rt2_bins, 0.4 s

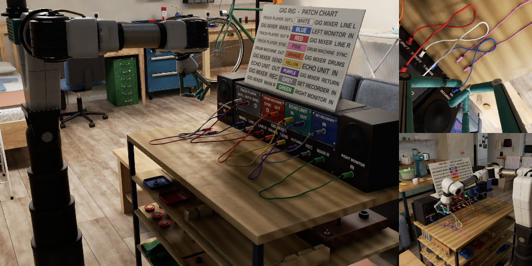R 624 119 109, 33 -2 -94, -33 94 -13, 24, tips 0 -15 167, -23 -13 137, -12 8 167. Base. Camera -212 -1421 569, 45 84 -31, 88 -48 -2

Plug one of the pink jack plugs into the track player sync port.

0 122 128 127 130 130 124 209 128 128 128 122 124 121 128 128 128 128 128 128
